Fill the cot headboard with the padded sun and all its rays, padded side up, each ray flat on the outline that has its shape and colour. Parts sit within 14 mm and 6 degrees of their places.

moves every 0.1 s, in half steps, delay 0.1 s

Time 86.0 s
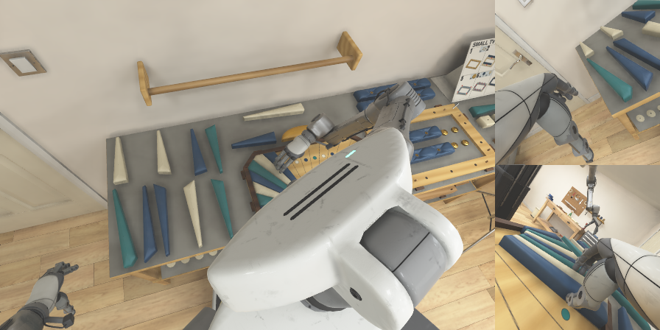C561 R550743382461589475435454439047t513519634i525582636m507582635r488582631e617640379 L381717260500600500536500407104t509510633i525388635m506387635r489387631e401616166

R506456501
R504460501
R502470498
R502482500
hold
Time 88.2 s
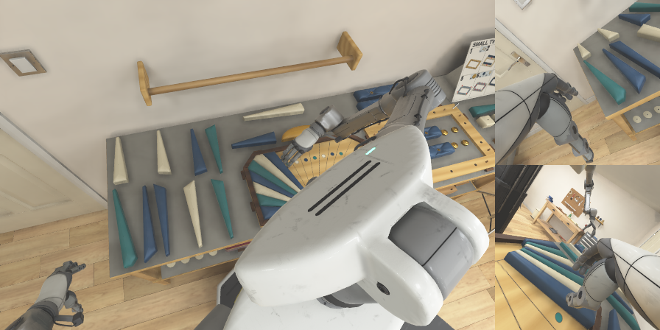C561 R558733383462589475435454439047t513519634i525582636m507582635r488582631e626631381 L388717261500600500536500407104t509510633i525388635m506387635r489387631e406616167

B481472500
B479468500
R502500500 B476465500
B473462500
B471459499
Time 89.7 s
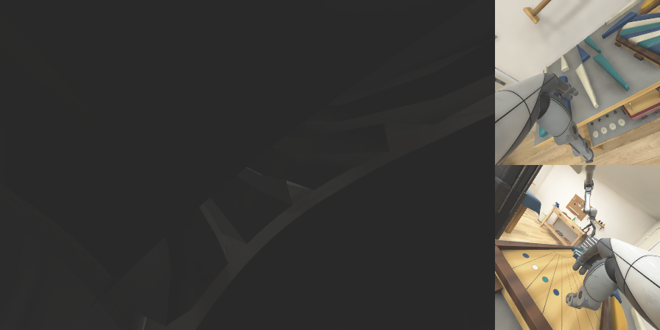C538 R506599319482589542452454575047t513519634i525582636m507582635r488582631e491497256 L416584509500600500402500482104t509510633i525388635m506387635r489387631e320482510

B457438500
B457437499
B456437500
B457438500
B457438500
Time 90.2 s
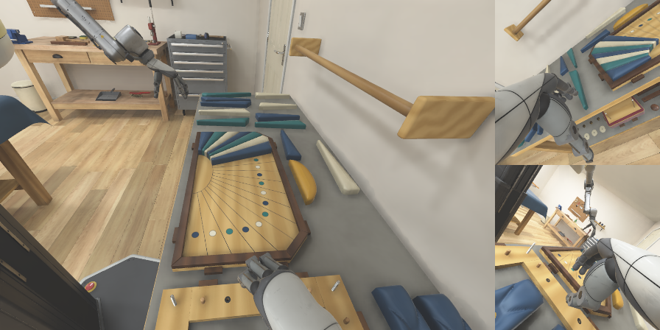C538 R507600279482589543452454575047t513519634i525582636m507582635r488582631e492497215 L417583468500600500402500482104t509510633i525388635m506387635r489387631e321482469

B458438499
B459440499
B459441500
B460442500
B461443500
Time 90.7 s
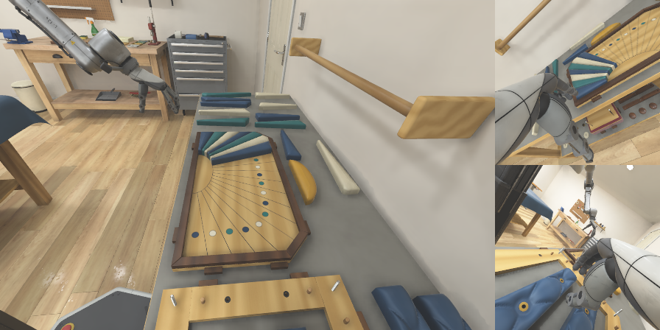C538 R507600239482589543452454575047t513519634i525582636m507582635r488582631e492497176 L418583429500600500402500482104t509510633i525388635m506387635r489387631e322482430

B463446500
B465449500
B466451499
B468454499
B470457500
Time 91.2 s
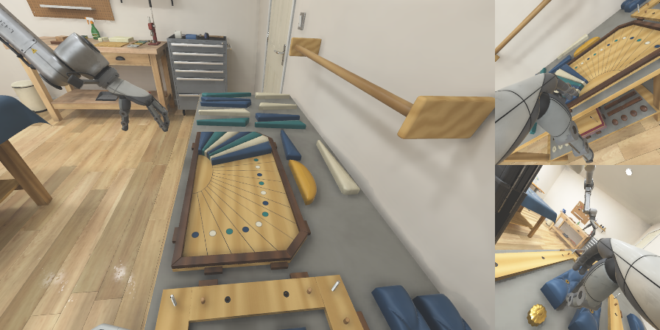C538 R508600205482589543452454575047t513519634i525582636m507582635r488582631e493497141 L419583395500600500402500482104t509510633i525388635m506387635r489387631e323482396

B472460500
B475463500
B477466500
B480470500
B482474500
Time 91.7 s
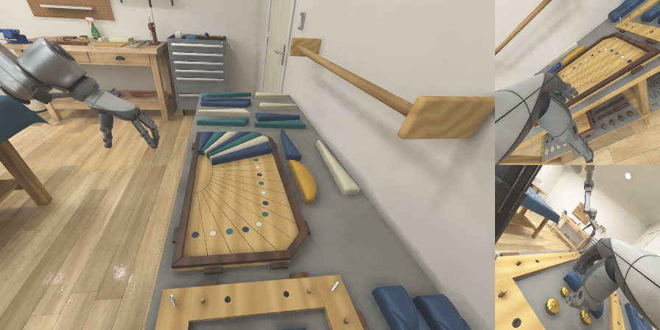C538 R508600181482589543452454575047t513519634i525582636m507582635r488582631e493497116 L419583370500600500402500482104t509510633i525388635m506387635r489387631e323482370

B485478500
B487482500
B490486500
B493490500
B496494500
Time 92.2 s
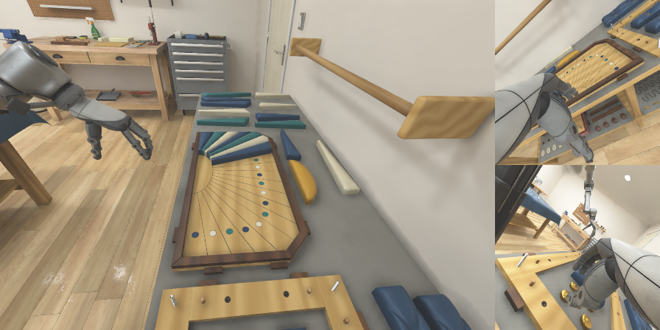C538 R508600168482589543452454575047t513519634i525582636m507582635r488582631e493497102 L419583358500600500402500482104t509510633i525388635m506387635r489387631e323482357

hold
hold
R508496500498508498500
R524496495496518498500r500501500
R542496489494532498500
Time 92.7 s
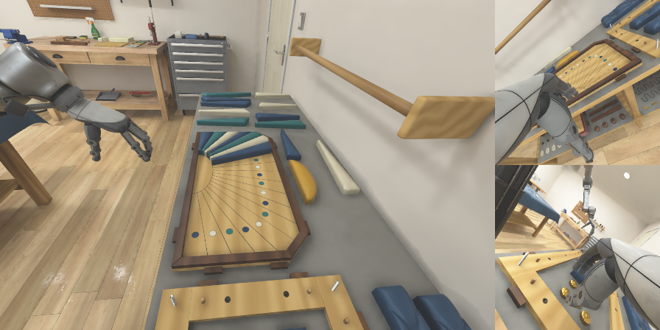C538 R510599167484589542455455577047t513519634i525582636m507582635r488582631e493497100 L419584357500600500402500482104t509510633i525388635m506387635r489387631e323482355

R558494484492544498500t500499500i500501500m500501500
R574492484488556496500
R585492481484566497500r500501500
R587490475484572499500
R583490467484574501500t500499500i500501500
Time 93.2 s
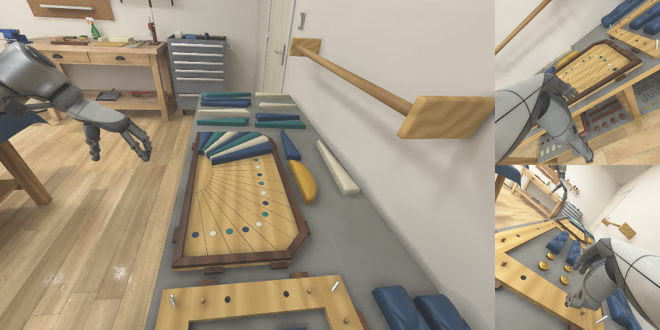C538 R530598163504593535496465594048t513519634i525583636m507583635r488583631e489492095 L419583357500600500402500482104t509510633i525388635m506387635r489387631e323482355

R575490460484576505500
R565490454484574507500
R547492454486566506500
R535494453488558506500
R530492443488560508500m500501500
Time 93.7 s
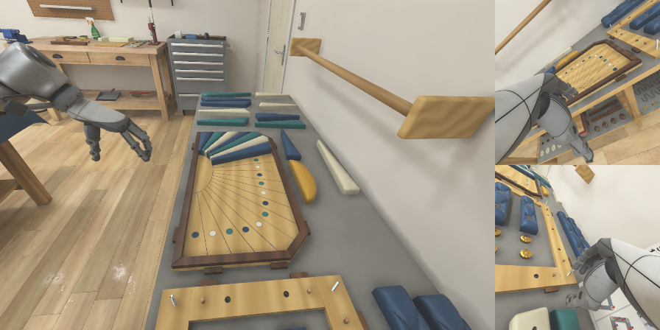C538 R548597152514598517556479580049t513518634i525584636m507583635r488584631e477493087 L419583357500600500402500482104t509510633i525388635m506387635r489387631e323482355

R528490429488566510500
R523490415490574510500
R515492409492574512500
R507494412494570512500
R503494422494560512500
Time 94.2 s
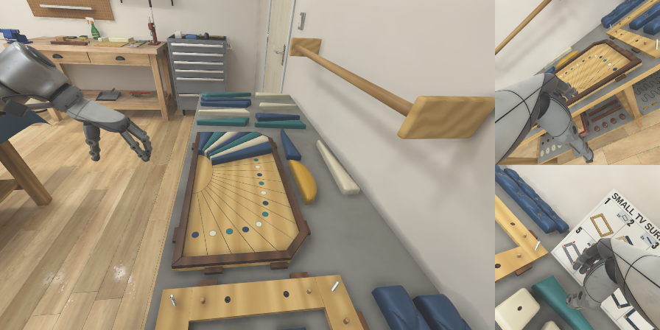C538 R553595131507600503594493534050t513518634i525584636m507584636r488584631e451520085 L419583357500600500402500482104t509510633i525388635m506387635r489387631e323482355

R500494438496548510500
R501496456498534506500
R501498470498522504500
R500498486
hold
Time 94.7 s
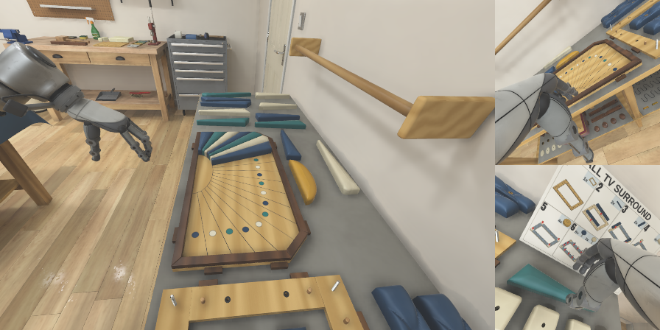C538 R554594118500600501600500501050t513518634i525584636m507584636r488584631e446528088 L419583357500600500402500482104t509510633i525388635m506387635r489387631e323482355

hold
R498512504t500501500i500499500m500499500
R498528510
R501550518
R501564522t500502500i500498500m500498500r500498500
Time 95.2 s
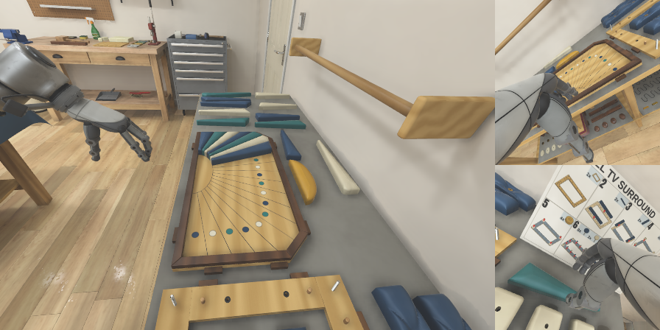C538 R554598120500600500600500501049t513519634i525583636m507583636r488584631e447530089 L419583357500600500402500482104t509510633i525388635m506387635r489387631e323482355

R501568518498500498500t500503500m500499500r500497500
R498562510t501508499i500495499m500497499r500493500
R498552504t500502500i500497500m500497500r500498500
R498540500t501504500i500495500m500495500r500496500
R498522498t500503500i500496500m500496500r500495500
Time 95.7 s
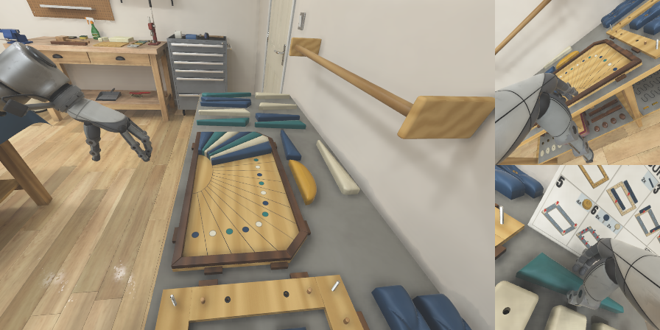C538 R554615123500600499600500501040t514524634i525579635m507580635r489579631e447541098 L419583357500600500402500482104t509510633i525388635m506387635r489387631e323482355

R498508500t500499500i500495500m500495500r500495500
R498502500i499500500m500495500r500499500
Ri500501500m500495500r500501500
Rt500504500i500498500m500500499r500499500
Rt501512498i500493499m500499499
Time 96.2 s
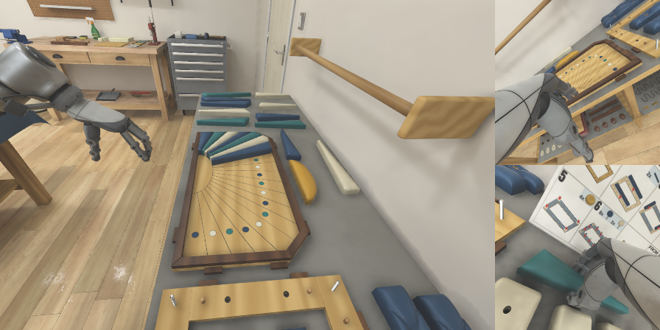C538 R554617124500600499600500501038t514522634i525577636m507574636r488576631e447543100 L419584357500600500402500482104t509510633i525388635m506387635r489387631e323482355

Rt502519496i499489498m500497499r500498499
Rt502520495i499489497m500495498r500497499
R500496498t501519495i499488497m500493498
R500484498t501519496
R498468500t501519496
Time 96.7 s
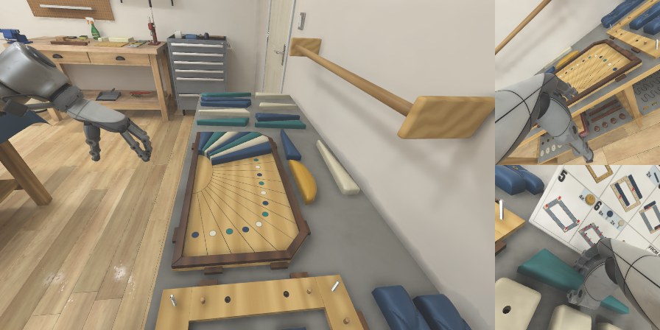C538 R554616123500600499600500501034t514525634i525575635m507575635r489575631e447542100 L419584357500600500402500482104t509510633i525388635m506387635r489387631e323482355

R498446500t501519496
R498430498t501519495
R498424498t501519495m499495499e507454464
R498426498t501519495e509454466
R498440500t501519495e507466476
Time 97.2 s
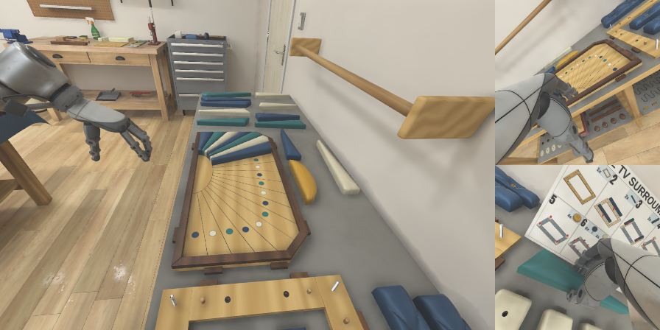C538 R554601123501600499600499501034t514525634i525574635m506574635r489574631e447535093 L419583357500600500402500482104t509510633i525388635m506387635r489387631e323482355

R500458500t501519495
R500478498t501519495
R498492498t501519495
Rt501519495
Rt501519495
Rt501519495
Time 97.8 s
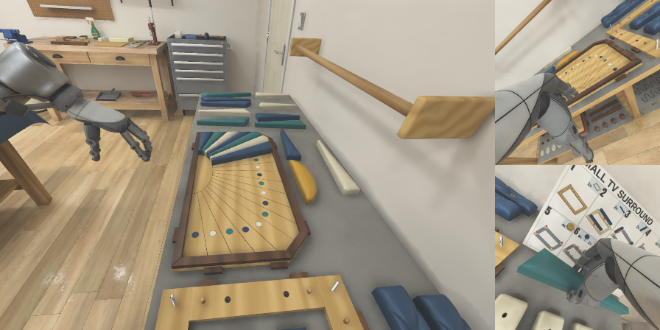C538 R554593123500600499600500501034t514525634i525574635m506574635r489574631e447530090 L419583357500600500402500482104t509510633i525388635m506387635r489387631e323482355

Rt501519495m500494498 B501501500
Rt501519495r500498500 B502504500
Rt501519495 B505508500
Rt501519495 B507512500
R498496504t501519495 B509515500
Rt501519495r500497499 B511519500
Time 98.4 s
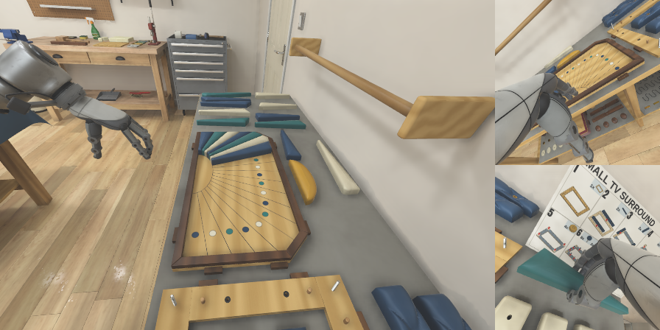C538 R554594126500600499600500501034t514525634i525574635m506574635r489574631e447530093 L419583360500600500402500482104t509510633i525388635m506387635r489387631e323482358

Rt501519495 B513522500
Rt501519495 B515525500
Rt500519495r500498500 B517528500
Rt500519495 B519531500
Rt500519495 B520534500
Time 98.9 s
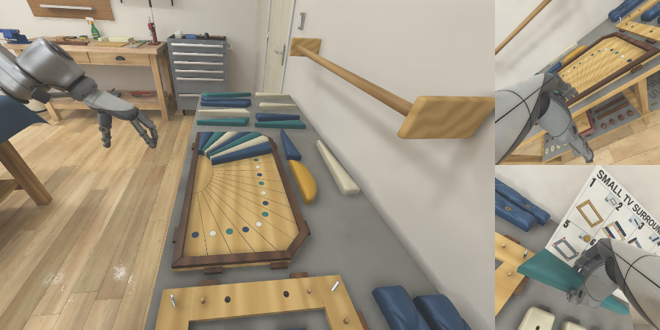C538 R553593141500600499600500501034t514525634i525574635m506574635r488574631e446530107 L418583374500600500402500482104t509510633i525388635m506387635r489387631e322482373

Rt500519495r500497499 B522537500
Rt500519496 B524541500
Rt500519496 B526543500
Rt500519495 B528545500
Rt500519495 B529547500
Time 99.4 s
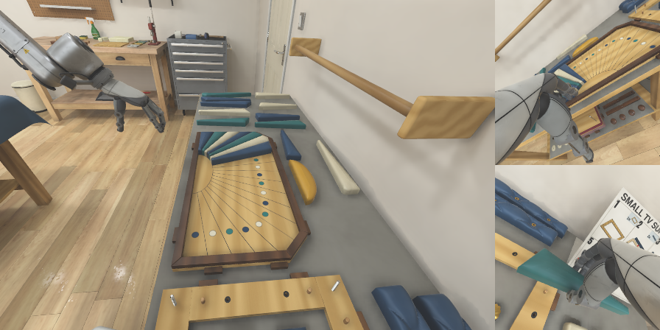C538 R551593164500600499600500501034t514524634i525574635m506574635r488574631e444530131 L416583398500600500402500482104t509510633i525388635m506387635r489387631e320482396

Rt500519495 B530551500
Rt500519495 B531553500
Rt500519495 B533555500
Rt500519495 B534557500
Rt500519496m500495499 B535558500
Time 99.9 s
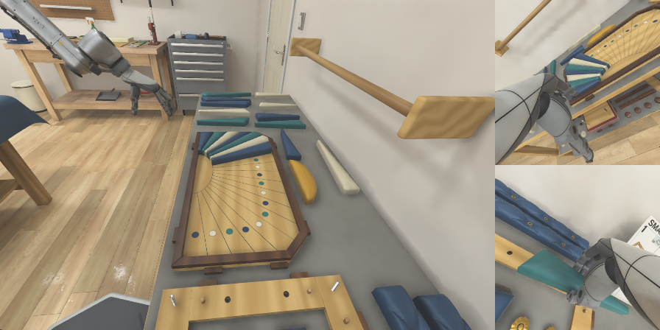C538 R549593196500600499600500501034t514524634i525574635m506574635r488574631e442530163 L414583430500600500402500482104t509510633i525388635m506387635r489387631e318482428

Rt500519496 B536559500
Rt500519495 B537561500
Rt500519495 B537563500
Rt500519495 B538564500
Rt500519495 B539565500
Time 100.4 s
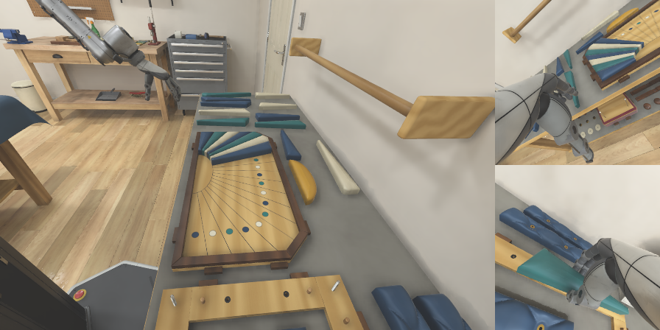C538 R546594233500600499600500501034t514524634i525574635m506574635r488574631e439530200 L411583467500600500402500482104t509510633i525388635m506387635r489387631e315482465

Rt500519495 B539566500
Rt500519495 B540566500
Rt500519495 B540566500
Rt500519495 B540567500
Rt500519495 B540567500
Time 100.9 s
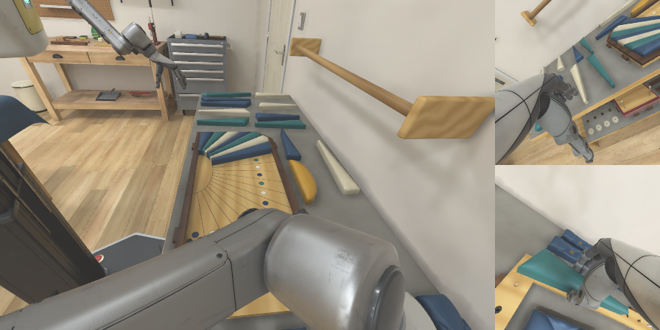C538 R543593274500600499600500501034t514524634i525574635m506574635r488574631e436530241 L408583508500600500402500482104t509510633i525388635m506387635r489387631e312482506

Rt500519495 B540566500
Rt500519495 B539566500
Rt499519496 B539566500
Rt499519496 B539565500
Rt499519496 B539564500
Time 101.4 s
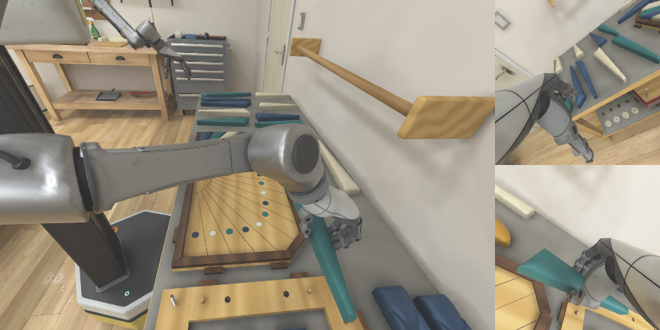C538 R539593315500600499600500501034t514524634i525574635m506574635r488574631e433530282 L404583549500600500402500482104t509510633i525388635m506387635r489387631e308482547

Rt499519495r500498500 B538563500
Rt499519495 B537562500
Rt499519495 B536561500
Rt499519495r500497499 B536559500
Rt499519495 B535557500
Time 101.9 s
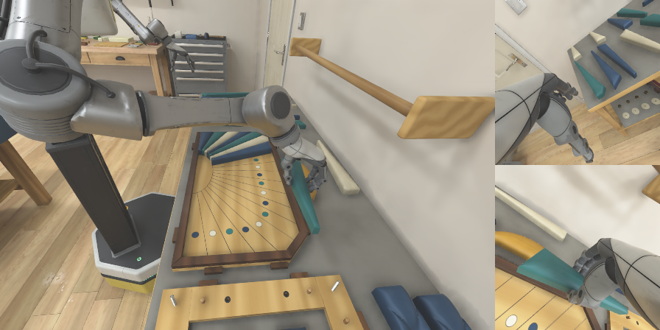C538 R536593355500600499600500501034t514524634i525574635m506574635r488574632e430530321 L401584588500600500402500482104t509510633i525388635m506387635r489387631e305482586

Rt499519495 B533556500
Rt499519495 B532554500
Rt499519495 B531551500
Rt499519495 B530549500
Rt499519495 B528547500
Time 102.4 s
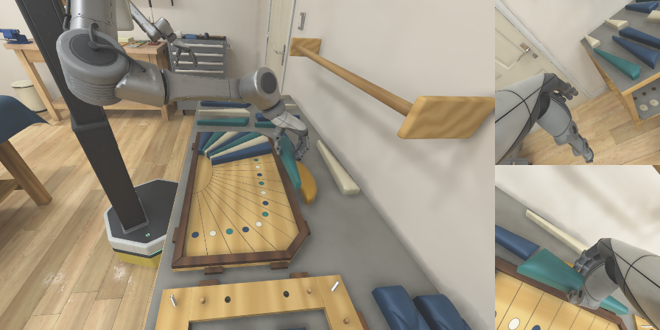C538 R534593389500600499600500501034t514524634i525574635m506574635r488574631e427530355 L399584623500600500402500482104t509510633i525388635m506387635r489387631e303482620

Rt499519496 B526544500
Rt499519496 B525541500
Rt499519495 B523539500
Rt499519495 B521536500
Rt499519495 B520533500
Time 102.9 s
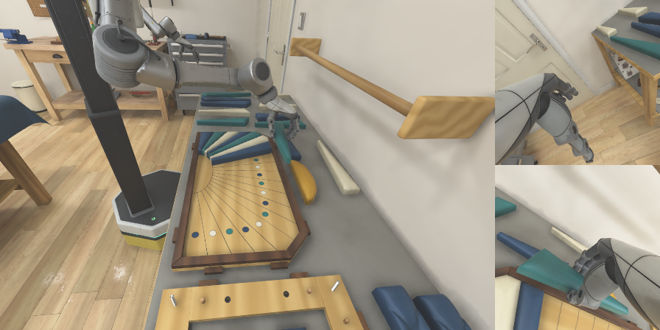C538 R532593416500600499600500501034t514524634i525574635m506574635r488574631e425530382 L397584649500600500402500482104t509510633i525388635m506387635r489387631e301482647

Rt499519495 B518530500
Rt499519495 B516527500
Rt499519495 B514523500
Rt499519495 B512519500
Rt499519496 B510516500
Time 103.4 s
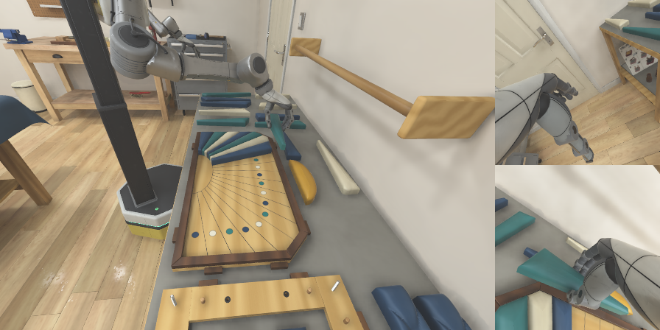C538 R530593434500600499600500501034t514524634i525574635m506574635r488574631e424530400 L395584668500600500402500482104t509510633i525388635m506387635r489387631e299482665

Rt499519496 B508513500
Rt499519495 B506510500
Rt499519495 B503507500
Rt499519495
Rt499519495
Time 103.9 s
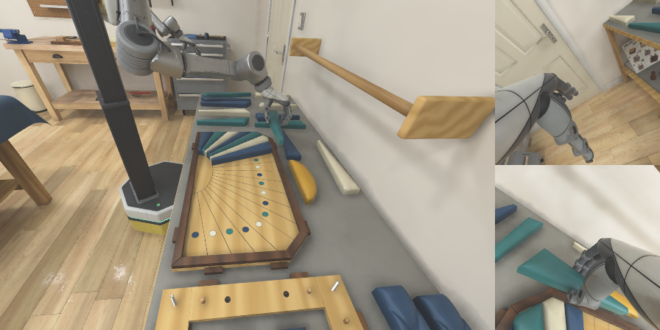C538 R530593441500600499600500501034t514524634i525574635m506574635r488574631e423530407 L395584675500600500402500482104t509510633i525388635m506387635r489387631e299482673

Rt499519495
Rt498519495
Rt498519496
Rt498519496
Rt498519495
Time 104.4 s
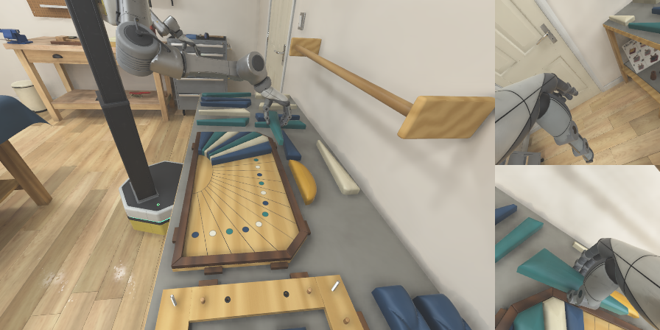C538 R530593441500600499600500501034t514524634i525574635m506574635r488574631e423530407 L395583675500600500402500482104t509510633i525388635m506387635r489387631e299482673

Rt498519495
Rt498519495
Rt498519495
Rt498519495
R496498496500504500500t498519495
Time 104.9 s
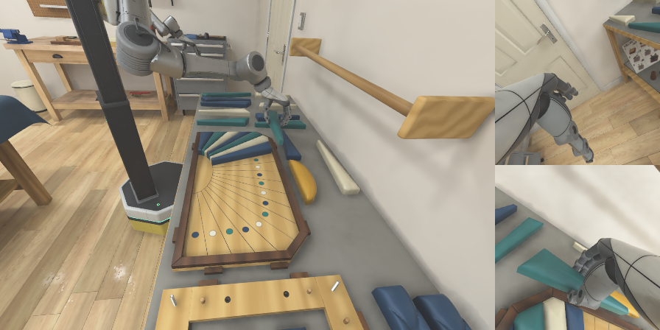C538 R529593441500600499600500501034t514524634i525574635m506574635r488574631e423530407 L394583675500600500402500482104t509510633i525388635m506387635r489387631e298482673

R492496488500512504500t498519495
R485494478500524508500t498519495
R477494467502536510500t498519495
R469496455502548514500t498519496
R462500443505562518500t498519496
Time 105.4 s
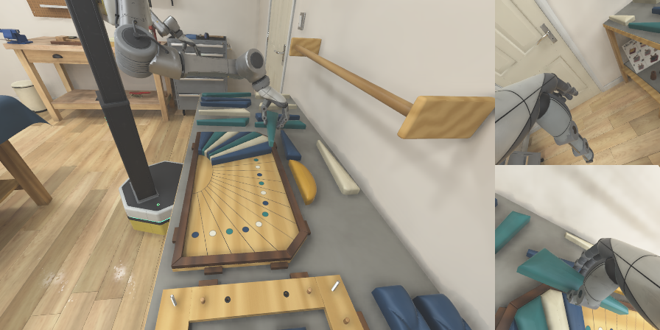C538 R526593436494600501598506480034t514524634i525574635m506574635r488574631e421532408 L395583675500600500402500482104t509510633i525388635m506387635r489387631e299482673

R458504433509570520500t498519495m500494498
R456508429513574522500t498519495
R454514427515576520500t498519495e494516512
R452518428515576518500t498519495m500495498e492516512
R452522432515570516500t498519495e490518512
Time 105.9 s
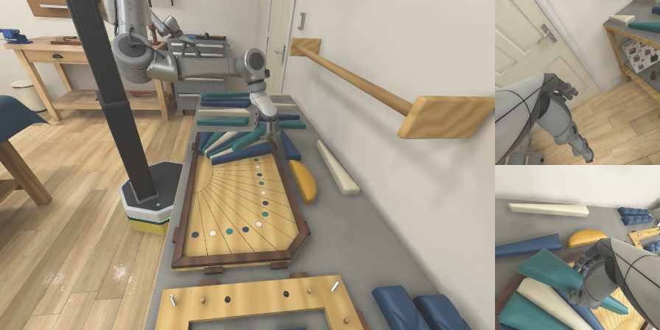C538 R514595419484597521563526427034t514524634i525574635m507574635r488574631e418537411 L395583675500600500402500482104t509510633i525388635m506387635r489387631e299482673

R458522441514560512500t498519495
R466520451512550508500t498519495
R475516465508536504500t498519495
R483510477506522502500t498519495
R490504488502510502500t498519495
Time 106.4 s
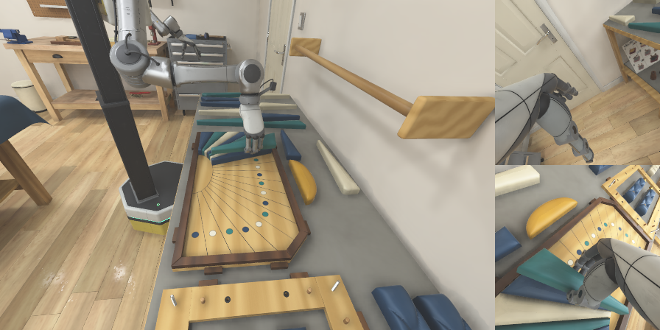C538 R506600407491592538523539411034t514524634i525574635m507574635r488574631e415541414 L394583675500600500402500482104t509510633i525388635m506387635r489387631e299482673

Rt498519495
Rt498519495
Rt498519495
R500504496t498519495
R505520484498494500500t498519495
R507534478498492500500t497518496r501498500
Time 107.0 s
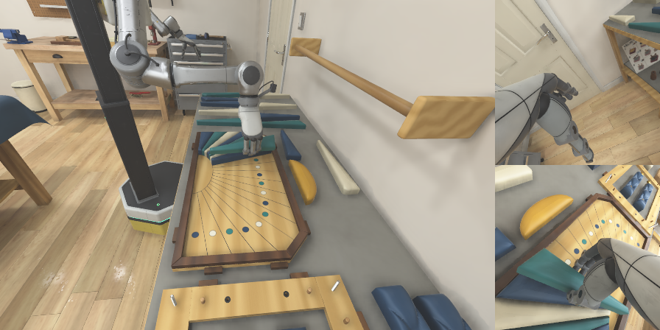C538 R505601406491592539520540411034t514524634i525574635m507574635r488574631e415542415 L395583675500600500402500482104t509510633i525388635m506387635r489387631e299482673

R505538484498496500500t497517496i498490497
R500536496t497517496
R498528502t497517497i499490498r500497499
R500520502t498510498i500494499m500497499r500498500
R500514502t500502500i500499500m500499500r499500500
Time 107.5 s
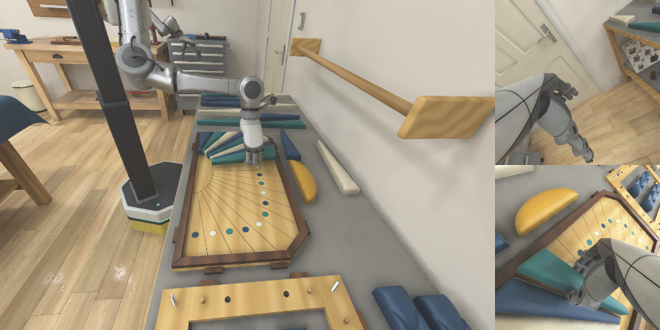C538 R506610403489592537523539411034t514524634i524574635m507574635r489574632e417543417 L395583675500600500402500482104t509510633i525388635m506387635r489387631e299482673

R500506502t500500499i500501500m500501500r500501500
Rm500501500r500501500
Rt500500499i500501500m500501500r501502500
R498494500502502500500t500499500i500501500m500501500r500502500
R500490500506504500500t499496501i500504500m500504500r500504500
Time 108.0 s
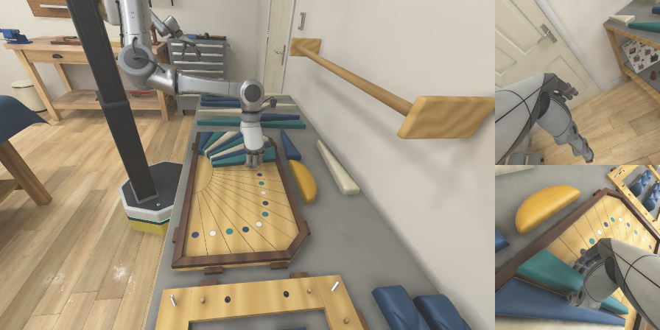C538 R507612403489592537523539411037t514522633i525576636m507575635r489575632e418544418 L395583675500600500402500482104t509510633i525388635m506387635r489387631e299482673

R502490502508508500500t499494501i500507500m500507500r500508500
R502492502508512502500t500497500r500507500
R500492502506510502500
R500494504504506500500t500501500
R500496510t500501500
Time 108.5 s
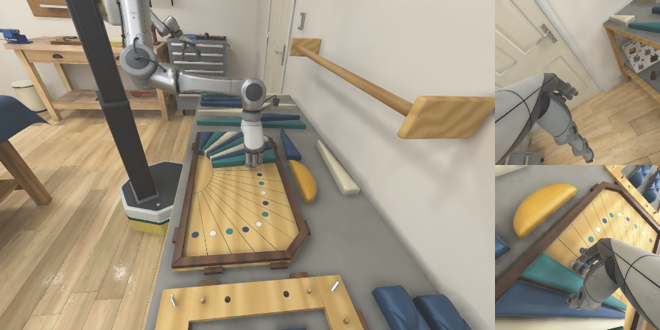C538 R507610404492590543516544412049t513518634i525583636m507583635r489584632e419544418 L394583675500600500402500482104t509510633i525388635m506387635r489387631e299482673

R500496512
R500498510
R500498506
hold
hold
